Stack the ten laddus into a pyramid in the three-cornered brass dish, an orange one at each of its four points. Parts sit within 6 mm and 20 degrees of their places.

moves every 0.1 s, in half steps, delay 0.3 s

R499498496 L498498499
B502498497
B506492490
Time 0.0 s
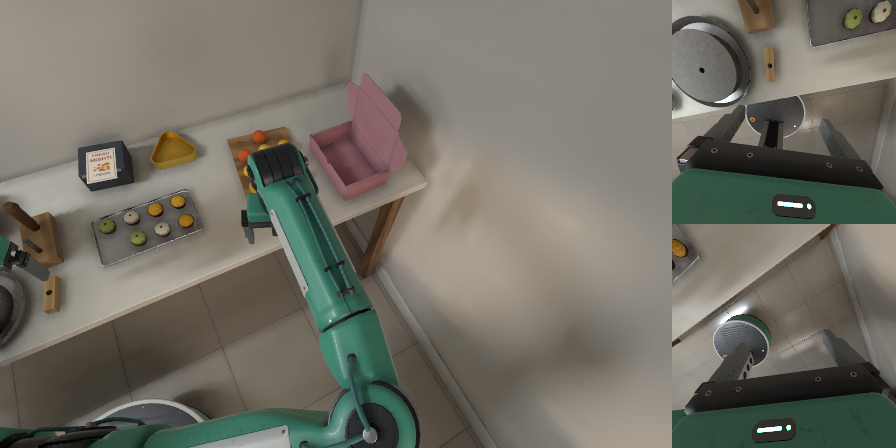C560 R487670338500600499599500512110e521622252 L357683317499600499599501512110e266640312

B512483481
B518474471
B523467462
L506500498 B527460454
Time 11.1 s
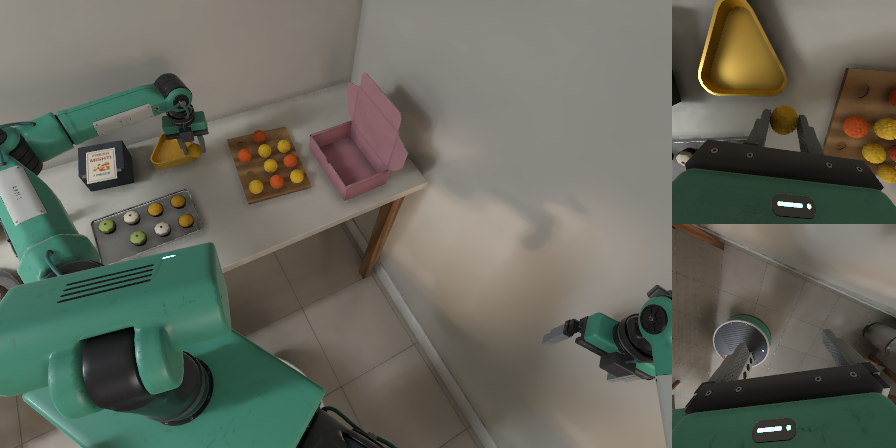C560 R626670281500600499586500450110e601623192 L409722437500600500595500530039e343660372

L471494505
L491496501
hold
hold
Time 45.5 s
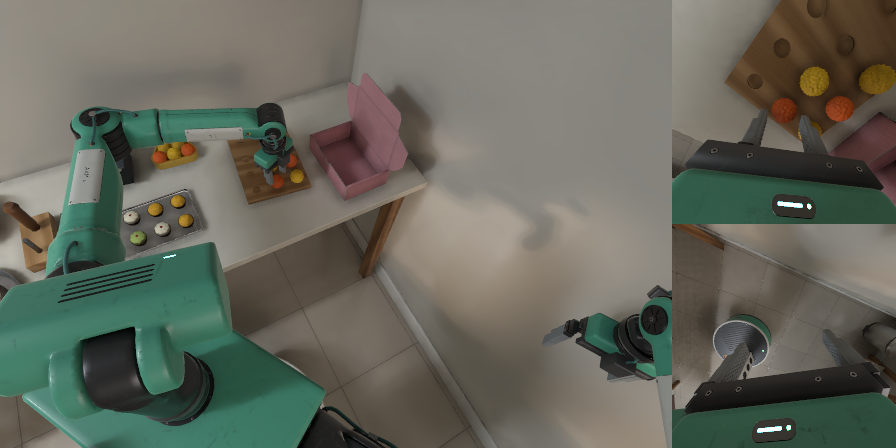C560 R626670281500600499586500450110e601623192 L473726419500600500558500582047e384663394

hold
L498498499500500500497
L498498499500500500496
L498498499500500500497
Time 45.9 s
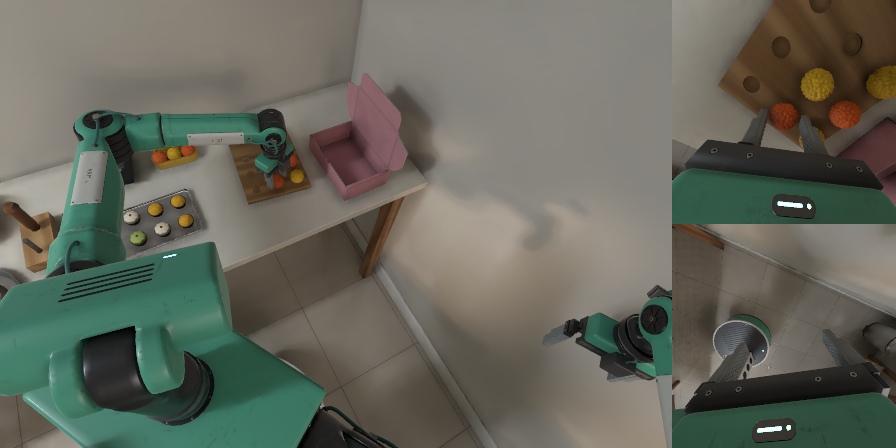C560 R626670281500600499586500450110e601623192 L473729419500600500558500582047e384665394

hold
L498498499500500500497
hold
hold
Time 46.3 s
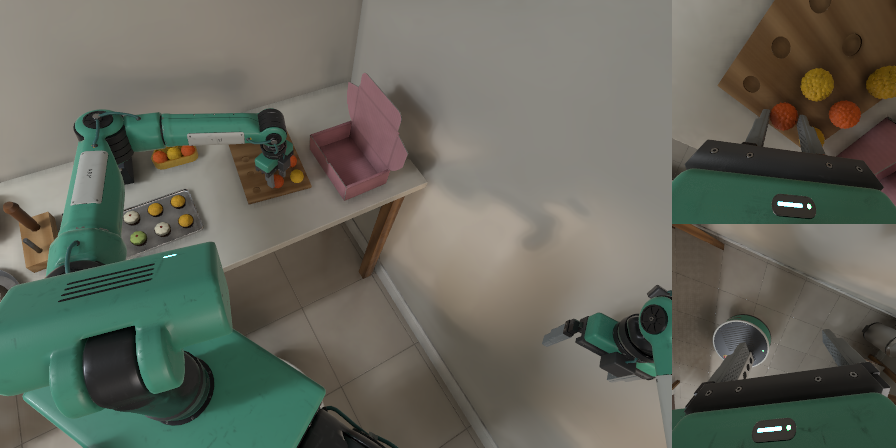C560 R626670281500600499586500450110e601623192 L473729419500600500558500582041e384665394

hold
L499498497501500498497
L499498497501500498496
L496500499500500500508
hold
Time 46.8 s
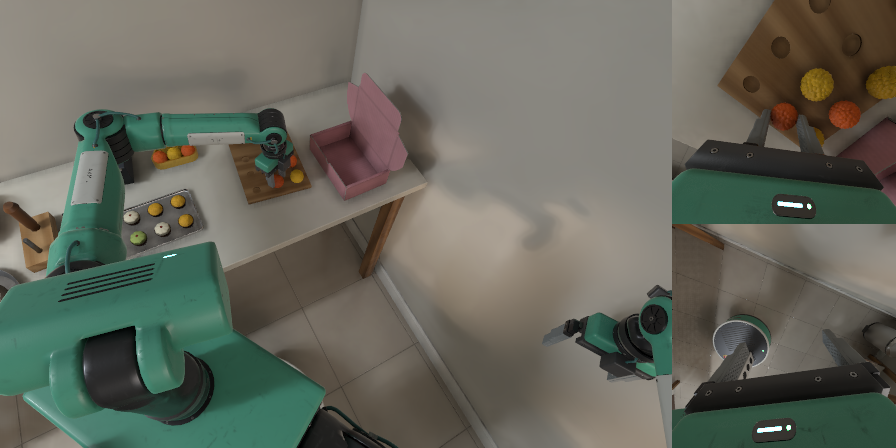C560 R626670281500600499586500450110e601623192 L473729419500600500558500582039e384665395

hold
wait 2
L487484500
L471470505
L444466511500502500500
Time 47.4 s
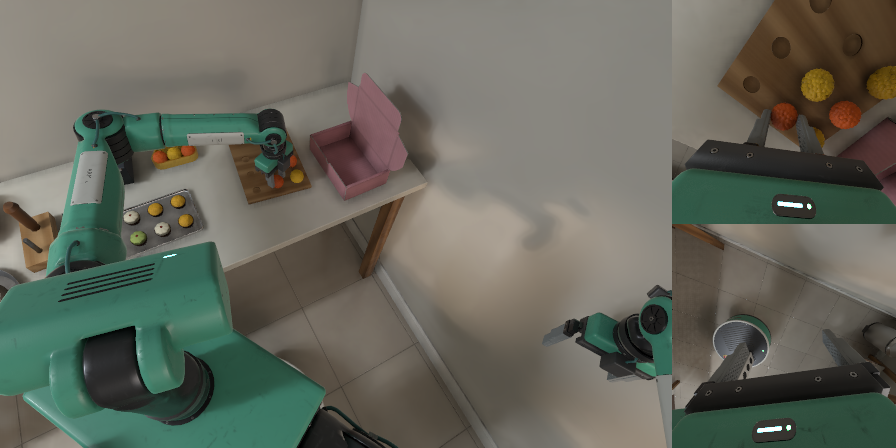C560 R626670281500600499586500450110e601623192 L473729419500600500558500582039e384665394

L422468519502506501500
L405472526504510501500
L399474533505514504500
L399480539505518504500e438480472
